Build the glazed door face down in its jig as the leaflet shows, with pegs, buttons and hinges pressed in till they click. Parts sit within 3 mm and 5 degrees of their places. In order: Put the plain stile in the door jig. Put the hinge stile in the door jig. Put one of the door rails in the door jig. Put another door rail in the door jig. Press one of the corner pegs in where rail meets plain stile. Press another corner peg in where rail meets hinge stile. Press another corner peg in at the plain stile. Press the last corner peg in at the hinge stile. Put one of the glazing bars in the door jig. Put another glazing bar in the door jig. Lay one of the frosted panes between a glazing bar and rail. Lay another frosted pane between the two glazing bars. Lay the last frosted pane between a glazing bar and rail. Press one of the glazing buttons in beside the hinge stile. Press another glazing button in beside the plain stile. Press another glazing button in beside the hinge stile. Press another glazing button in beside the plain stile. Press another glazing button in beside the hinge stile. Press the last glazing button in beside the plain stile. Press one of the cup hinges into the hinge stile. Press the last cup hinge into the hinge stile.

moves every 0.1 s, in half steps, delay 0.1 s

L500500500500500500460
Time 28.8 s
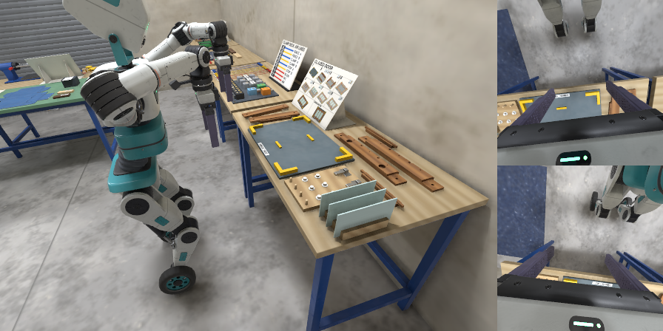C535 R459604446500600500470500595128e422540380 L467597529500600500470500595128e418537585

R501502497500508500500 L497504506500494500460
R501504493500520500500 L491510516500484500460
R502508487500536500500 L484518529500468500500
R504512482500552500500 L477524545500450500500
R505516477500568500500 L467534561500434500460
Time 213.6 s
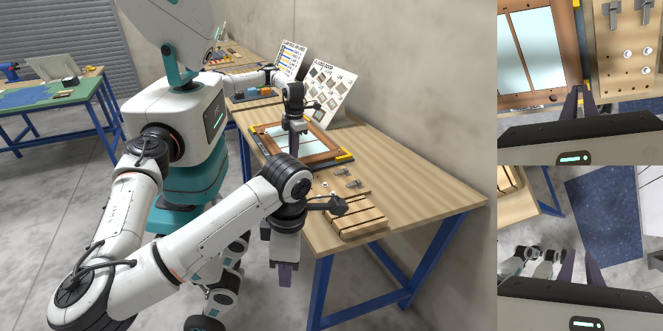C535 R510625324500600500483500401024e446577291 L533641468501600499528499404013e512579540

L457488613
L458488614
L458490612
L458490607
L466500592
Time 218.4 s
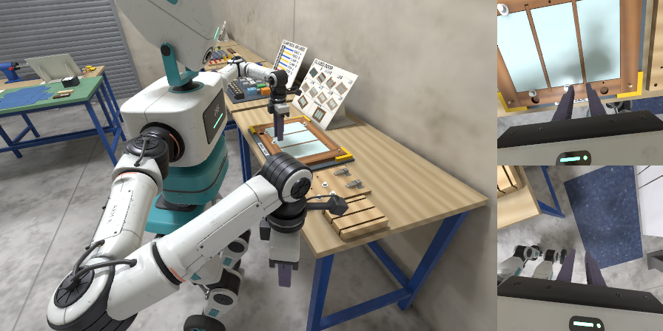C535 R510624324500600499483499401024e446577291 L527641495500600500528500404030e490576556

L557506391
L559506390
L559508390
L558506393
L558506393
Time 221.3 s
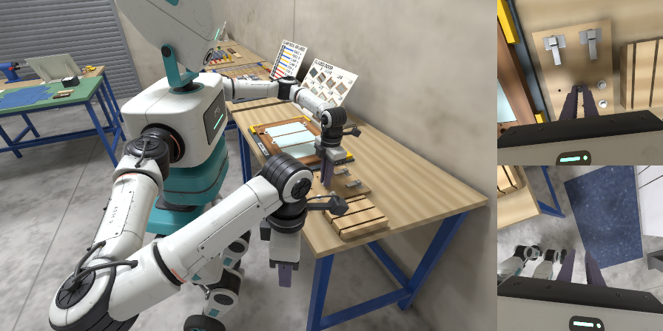C535 R510625324500600500483500401024e446577291 L561651431500600500528500404013e532583502

L506460556
L508474589
L508486612
L510490622
L511490624
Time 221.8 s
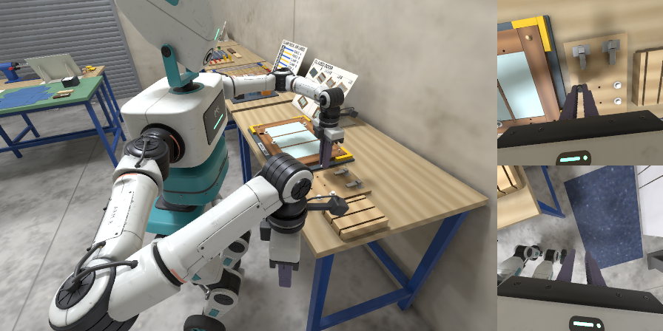C535 R510625324500600500483500401024e446577291 L563643453500600500528500404013e526579522

L509488625
L509488625
L512490626
L512490626
L512488626
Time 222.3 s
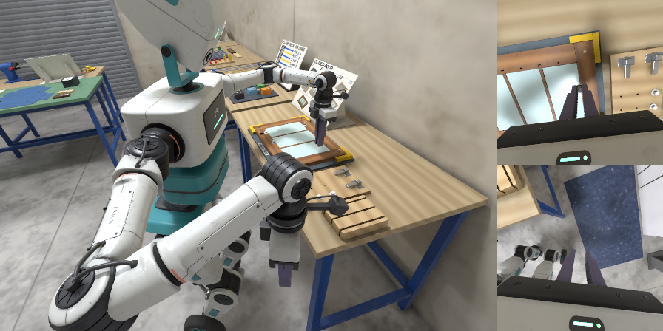C535 R510625324500600500483500401024e446577291 L565640488500600500528500404013e511578542

L511488624e450484546
L509488621
L508498603
L506514579
L506526549
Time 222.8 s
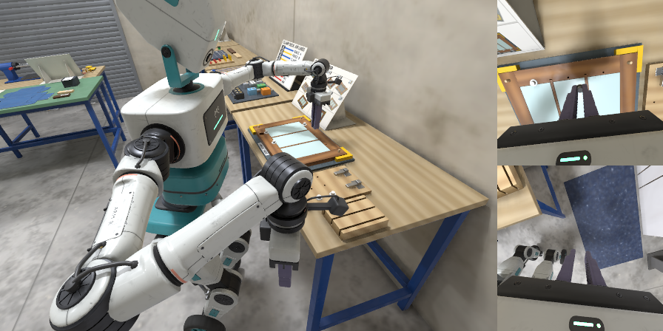C535 R510625324500600500483500401024e446578291 L568638519500600500528500404013e500576551

L503534521
L501530506500500500500
hold
L500502500
hold
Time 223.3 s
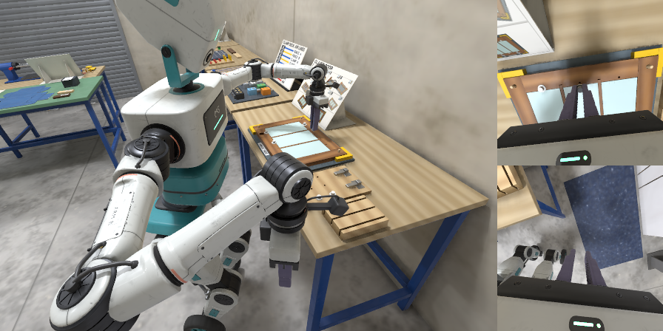C535 R510625324500600500483500401024e446578291 L569644523500600500528500404013e499577552

hold
hold
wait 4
L507512501
L513522502
L509522504
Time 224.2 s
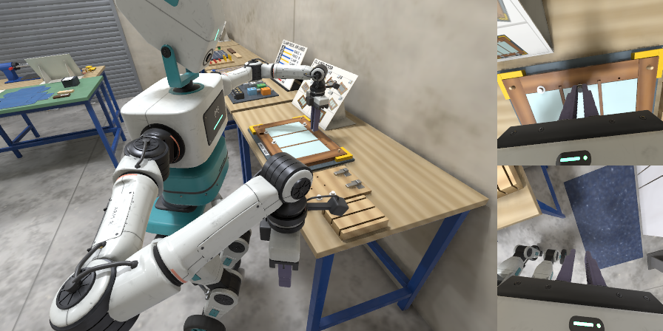C535 R510625324500600500483500401024e446578291 L569646523500600500528500404013e499578551

L502514504
L500512500
L500514500
L500516500
L500516500
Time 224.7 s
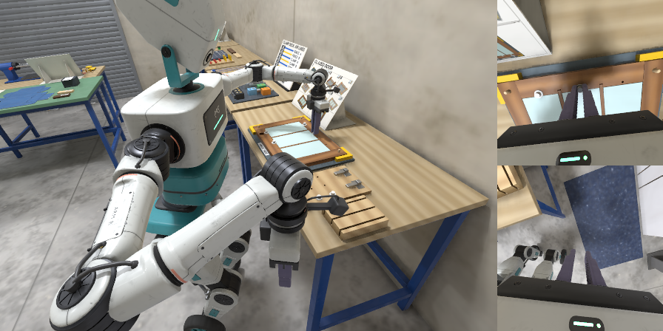C535 R510625324500600500483500401024e446578291 L570650524500600500528500404013e500579551

L500512500
L500510500
L500504500
L500498500
L500496500
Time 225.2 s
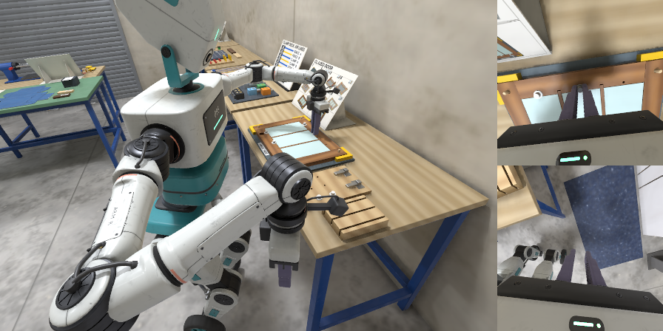C535 R510625324500600500483500401024e446578291 L570651524500600500528500404013e500579551

hold
hold
L500496500500500500517
hold
hold
hold
